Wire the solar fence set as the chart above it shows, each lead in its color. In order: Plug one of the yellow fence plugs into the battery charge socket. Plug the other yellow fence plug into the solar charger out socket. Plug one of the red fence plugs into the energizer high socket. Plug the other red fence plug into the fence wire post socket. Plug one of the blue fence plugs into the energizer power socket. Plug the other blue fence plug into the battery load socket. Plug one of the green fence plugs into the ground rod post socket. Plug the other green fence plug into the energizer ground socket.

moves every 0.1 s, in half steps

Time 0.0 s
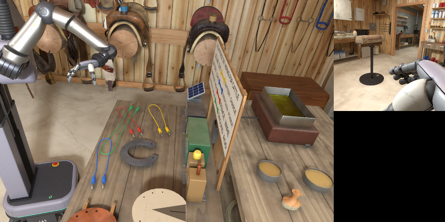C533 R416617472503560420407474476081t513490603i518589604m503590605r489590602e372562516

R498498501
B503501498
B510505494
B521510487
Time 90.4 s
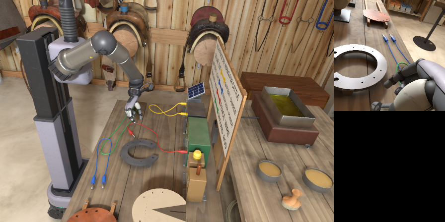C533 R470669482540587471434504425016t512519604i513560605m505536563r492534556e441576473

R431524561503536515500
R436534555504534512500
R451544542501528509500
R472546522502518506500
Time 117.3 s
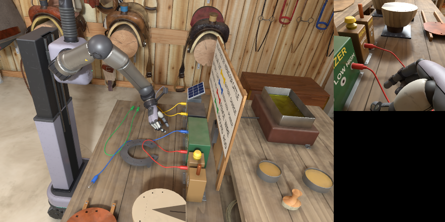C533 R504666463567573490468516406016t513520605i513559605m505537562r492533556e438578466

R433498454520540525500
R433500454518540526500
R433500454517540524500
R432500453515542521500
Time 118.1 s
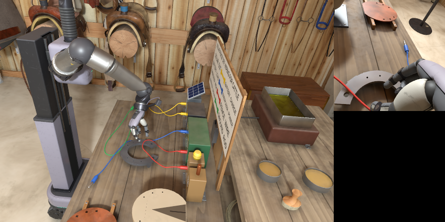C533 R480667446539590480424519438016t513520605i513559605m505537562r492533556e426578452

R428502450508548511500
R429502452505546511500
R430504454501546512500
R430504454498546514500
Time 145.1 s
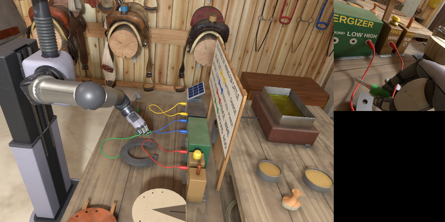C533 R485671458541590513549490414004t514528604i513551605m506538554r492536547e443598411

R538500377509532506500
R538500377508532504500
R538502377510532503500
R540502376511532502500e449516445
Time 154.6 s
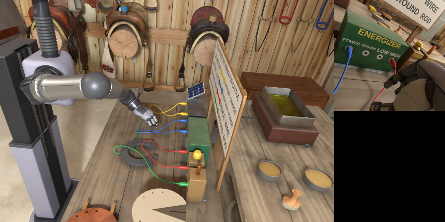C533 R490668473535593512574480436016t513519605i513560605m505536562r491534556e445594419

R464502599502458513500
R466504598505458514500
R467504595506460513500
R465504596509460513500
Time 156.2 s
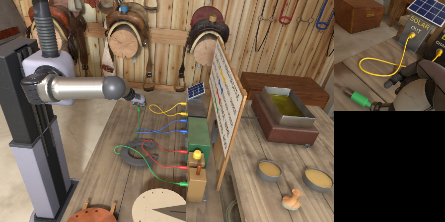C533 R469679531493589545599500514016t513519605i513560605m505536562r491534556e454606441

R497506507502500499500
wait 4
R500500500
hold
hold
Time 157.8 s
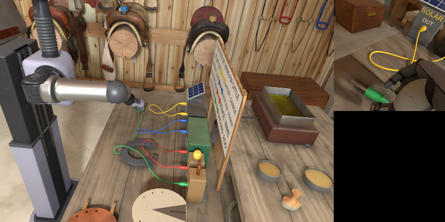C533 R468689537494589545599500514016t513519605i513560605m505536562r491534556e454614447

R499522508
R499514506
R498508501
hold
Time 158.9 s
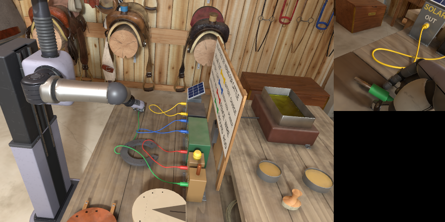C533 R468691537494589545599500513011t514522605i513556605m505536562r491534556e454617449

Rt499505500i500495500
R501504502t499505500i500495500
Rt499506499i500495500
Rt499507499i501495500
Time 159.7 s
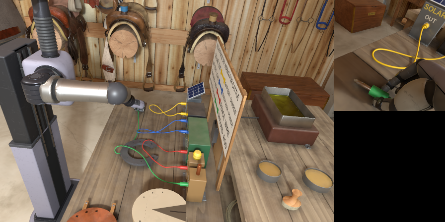C533 R468691538494589545599500513004t514527605i513549605m505537561r491534555e454617449

R513440476502506496500t500515495i502487495m500500497e500462468
R520424459503512493500t500509497i501492497m500500497r500500498e497458448
R525426445507524490500t501507498i501493498r500500498e496468442
R526440443510534486500m500500497r500500498
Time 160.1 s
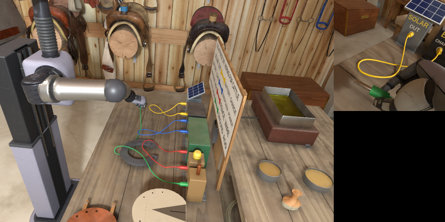C533 R471680532500588547600497507004t513527604i513550605m505537558r491534552e454610442

R526456443510542483500t501508498i501492497r500500498
R527466444509544481500m500500498r500500498
R528470443508546484500m500501498r500501498
R529474440508546487500t501508498i501493498
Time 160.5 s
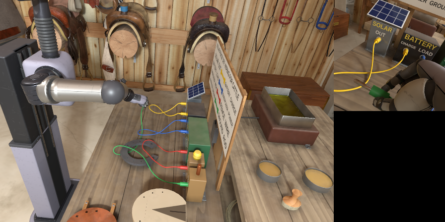C533 R477673522521584550597487481004t513527605i513550605m505537555r491534549e453609437

R532478438506548491500r500501499
R533482435505548497500
R534484434504548502500e497508478
R534486434505548507500
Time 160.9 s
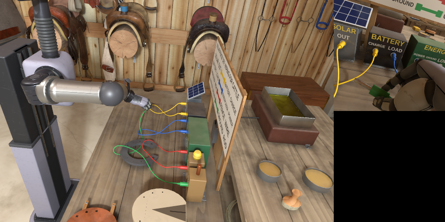C533 R483670511537582545588486454004t514527605i513550605m505538554r491535549e453609433

R536490433506548508500
R537494432506548508500
R539496433507548507500
R537500432507548507500
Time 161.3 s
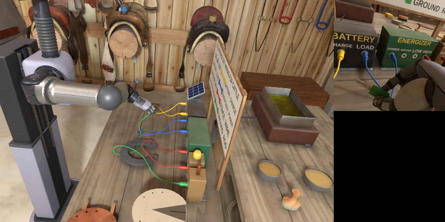C533 R490668499544582536572492431004t514527605i513550605m505538554r491535549e452610429

R537502432510548507500
R537506432510548507500
R539508431510550507500
R537510432507548507500
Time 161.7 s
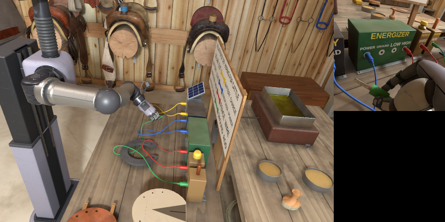C533 R497669486550582528549500413004t514527605i513550605m505538554r491535549e451612425

R539510433506548508500
R538512436503548510500
R539514441500550510500e504520509
R539516448497548510500
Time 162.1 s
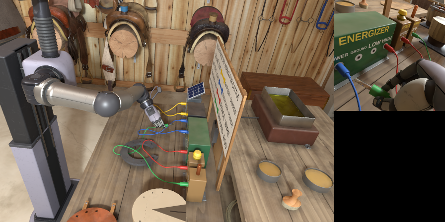C533 R504671474551585515522504402004t514527605i513550605m505538554r491535549e451614425

R543522453493546510500
R545528456493540510500
R543530467493530507500
R535528477i502491497
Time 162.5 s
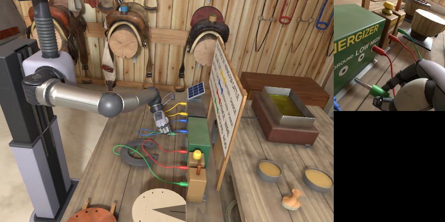C533 R512676466548588499497501400004t514527605i513550605m505538554r491535549e453618431

R522518489498506501500t501510497i502490496r500501499
Rt501507498i501492497
R501502502500500500500
Ri501493498
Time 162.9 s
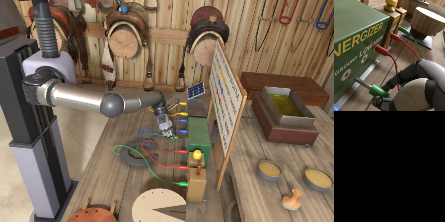C533 R515679465547588497494500400005t514527605i513550605m505538554r491536548e453620433

R498498501r500499500
R500498500
R507498503
R512498504
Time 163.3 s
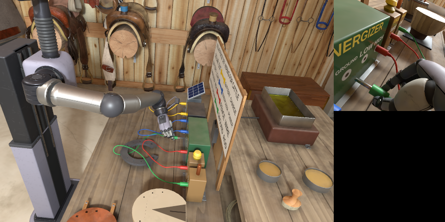C533 R515679464547588497494500400005t514527605i513550605m505538554r491535548e453620433

R515498504
R515498504
R516496501
R516496501
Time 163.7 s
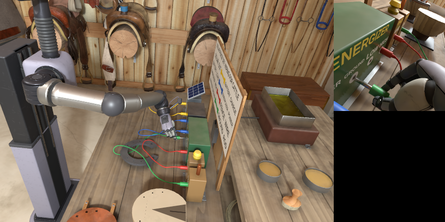C533 R518679465547588497494500400005t514527605i513550605m505538554r491535548e453620435

R514496500499500496500
R513498501499500488500
R506500501498500470500
R498504501496500449500
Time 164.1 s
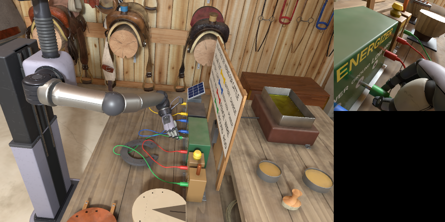C533 R521679465552585497494500400004t514527605i513550605m505538554r491535548e453620436

R493504500495500435500t501508498i501492498e496520483
R493506500495500435500t501510497i501490497
R494504502498500452500t501511497i501488496m500500499r500501500
Rt501507498i501493497
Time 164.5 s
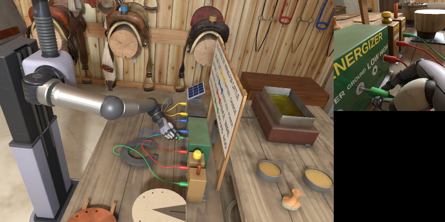C533 R521679465579561495494500400004t514527605i513550605m505538554r491536548e453624433

Ri501493498
hold
Rm500500501
Rt501510498i501490497r500499501
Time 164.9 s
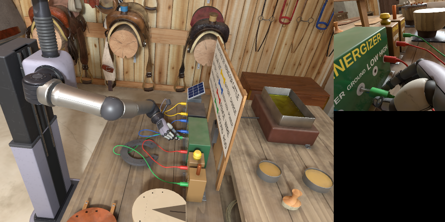C533 R521679465581558495494500400005t514527605i513550605m505538553r491536548e453624433

R504500502t502516494i503484493
R507500503t503522491i504478490
R512500504t503524490i505476489m500500499r500500499
R517500503t504528487i506473485r500501499
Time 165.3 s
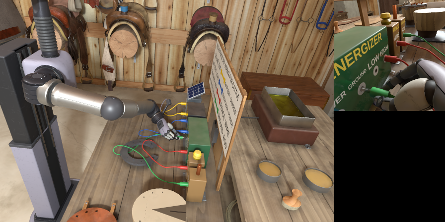C533 R521679465581559495494500400003t514528604i513549605m505538554r491535548e453624434

R521500502t504532484i507469482
R524500500t505535480i508466477
R524500500t506538476i509463473r500500499
R527500500t507541473i510460469
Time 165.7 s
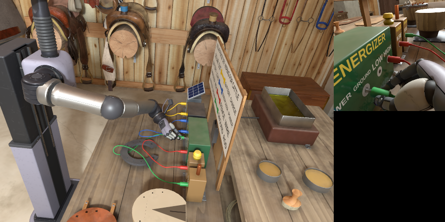C533 R523679465581559495494500400002t513529604i513549605m505538553r491536547e453624436

R530502501
R533502499t508539474
R538502498t507539473
R537502496
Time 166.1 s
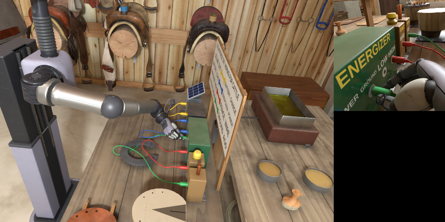C533 R526679465581559495494500400001t512532603i513552605m505538553r491536547e453625437

R528502498
hold
R515502494
R509502491
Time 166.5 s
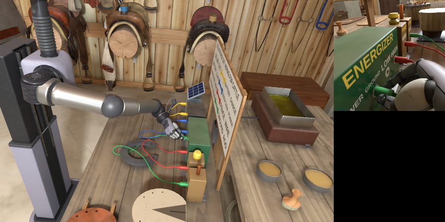C533 R527678466581559495493500400000t511533602i513553605m505538553r491536547e453625438

R507502493
hold
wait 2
R510502493t507534479i509460474r500500501
Rt504518492i505475489m500499504r500499504
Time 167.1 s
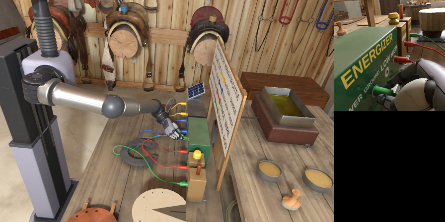C533 R527679466581559495494500400000t511533603i513553605m505538553r491536547e453625437

Rt502496501i501497499m500497505r500498506
Rt501488501i500507500m500499505r500499505
Rt502488501i500509500m500500503r500499505
Rt501489501m500500502r500499505
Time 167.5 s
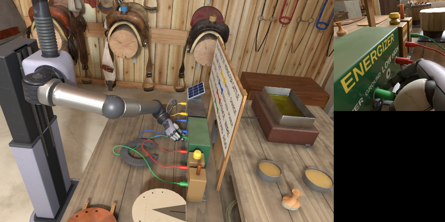C533 R528679464581559495494500400012t513522604i513557605m505536558r491534552e453625437

Rt500496500i499503500m500500502
Rt500499500m500501503r500500504
Rt500502500i500499500m500501503
hold
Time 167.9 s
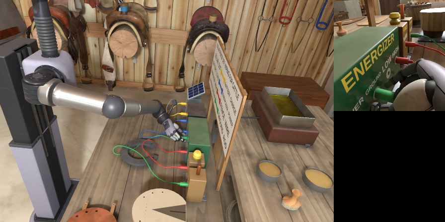C533 R528679465581559495494500400017t513519604i513560605m505537562r491533556e453625437

R497492500
R491478501
R477458502
R456438504r500500499
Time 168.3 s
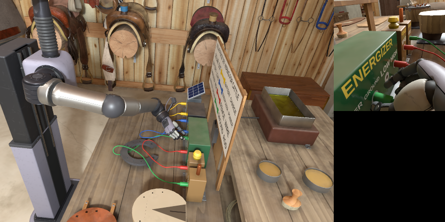C533 R526675465581559495494500400016t513519604i513560605m505537562r491534558e453623436

R435422505
R419414506r500500498
R410414508
R405418508e489416478
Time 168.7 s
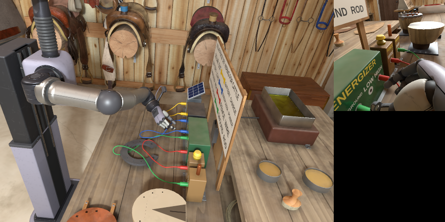C533 R512661465581558495494500400016t513519604i513560605m505537562r491534556e452614428

R404422509e487396495
R405428508e482382506
R414438507e479398512
R433454506e479414515
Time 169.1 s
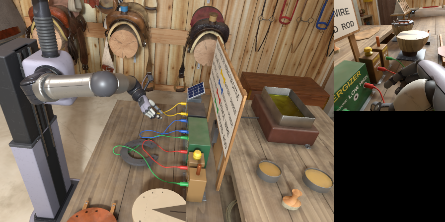C533 R497649467581558496494500400016t513519604i513560605m505537562r491534555e449596427

R456470504e485444513
hold
hold
R498498501
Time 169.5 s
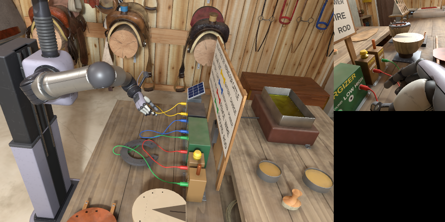C533 R493646467581559495494500400016t513519604i513560605m505537562r491534555e447589429

hold
hold
hold
hold
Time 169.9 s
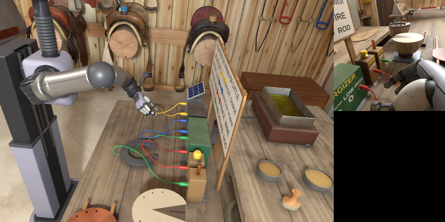C533 R493646467581559495494500400016t513519604i513560605m505537562r491534555e447589429

hold
hold
hold
hold
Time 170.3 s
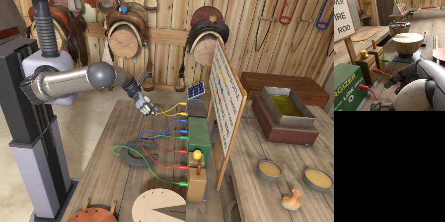C533 R493646467581559495494500400016t513519604i513560605m505537562r491534555e447589429

done
